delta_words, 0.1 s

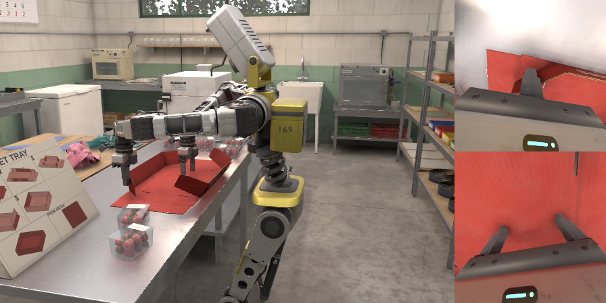R -174 572 1769, -1 100 0, 28 0 96, 99. L -385 528 1509, 0 100 0, 26 0 96, 0. Base. Camera 586, 0 26 97, 100 0 0

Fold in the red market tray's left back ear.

R right 1 down 13 tipnear 1 open 1 L right 35 down 3 away 28 tipaway 0 open 1 B500500500
